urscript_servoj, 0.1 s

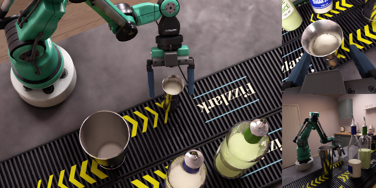R joints -39 37 159 -52 101 98, 290 54 70, 34 -72 -60, -91 -42 0, 73. Camera 365 -300 1026, -13 32 -94, 93 37 -1
servoj([-0.6753, 0.6492, 2.7683, -0.9137, 1.7588, 1.7167])
rq_move(9)

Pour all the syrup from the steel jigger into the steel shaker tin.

servoj([-0.6545, 0.6727, 2.7979, -0.9157, 1.7423, 1.7040])
rq_move(101)
